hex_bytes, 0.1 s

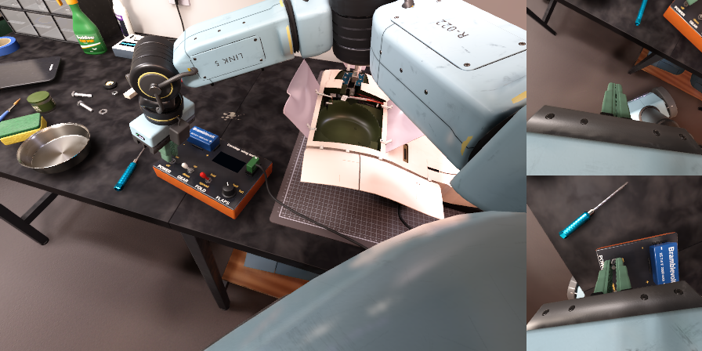R -199 401 394, -21 97 13, 51 0 86, 8. L -358 320 137, -6 90 42, 100 9 -4, 0. Camera 1320, 0 77 64, 100 0 0

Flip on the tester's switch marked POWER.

8008137FF8BB80482DFFE800800800800800800F45
